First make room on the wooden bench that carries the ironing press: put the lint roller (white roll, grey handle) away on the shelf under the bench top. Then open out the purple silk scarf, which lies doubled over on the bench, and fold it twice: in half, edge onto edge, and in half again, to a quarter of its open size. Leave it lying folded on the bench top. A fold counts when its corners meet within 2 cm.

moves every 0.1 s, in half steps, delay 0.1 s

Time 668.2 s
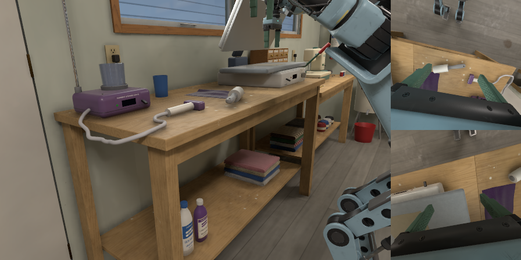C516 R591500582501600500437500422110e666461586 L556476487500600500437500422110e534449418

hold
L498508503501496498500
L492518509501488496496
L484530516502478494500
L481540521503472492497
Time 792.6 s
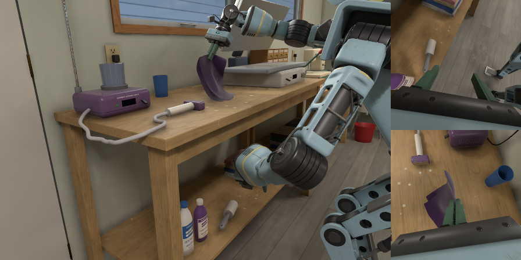C516 R512511549454585474425478562002e610487553 L553636489529577557589500455078e555565388

R511478495496500495500
R521456490493498493500
R530444484491498492500
R534446482491500489500
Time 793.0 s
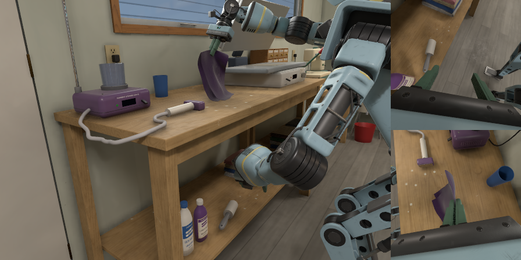C516 R515504548457585470423482562002e610484552 L553636489529577557589500455078e555565388

R539452478491500489500
R545460473492498490500
R552470470492500490500
R554476467491500492500
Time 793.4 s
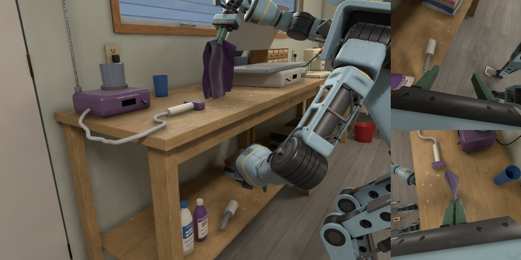C516 R524495543463586465422492562002e613479554 L553636489529577557589500455078e555565388

R553482464491500492500
R555486462494498491500
R555492462494498491500
R555494462493500493500
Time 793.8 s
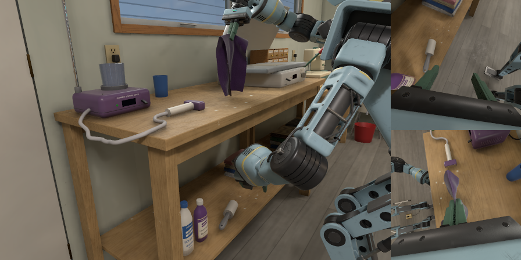C516 R536491535468587461422499563002e619481563 L553636489529577557589500455078e555565388

R555494462494500494500
R556494460494500494500
R554496459494498494500
R553498461494498494500
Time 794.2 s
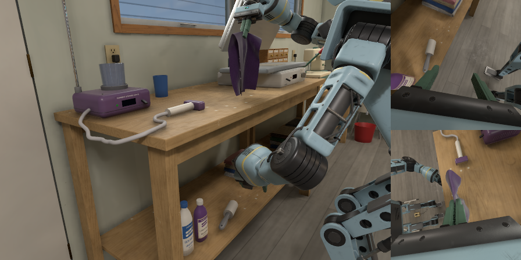C516 R549490526472586458422506563002e625484571 L553636489529577557589500455078e555565388

R553498461494500494500
R554500459496500495500
R554502459496500495500
R551502460496500495500
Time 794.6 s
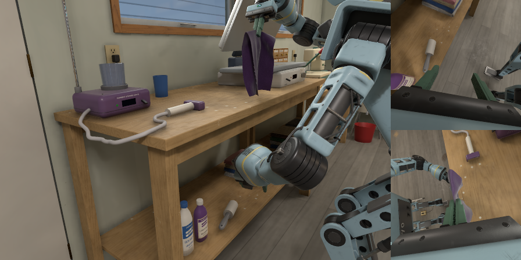C516 R561490517475586455423510563002e629486575 L553636489529577557589500455078e555565388

R552502458494498494500
R552502458496498495500
R553506461496500495500
R549514463496500495500
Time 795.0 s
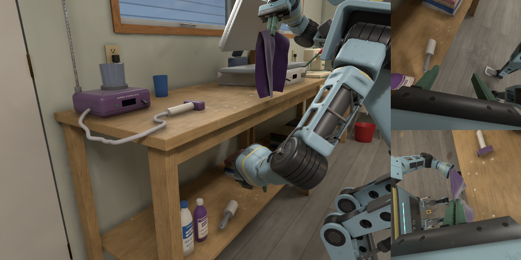C516 R573490508478586453423514562002e631487577 L553636489529577557589500455078e555565388

R540532469494500494500
R530546477
R519558486496500495500
R509562494
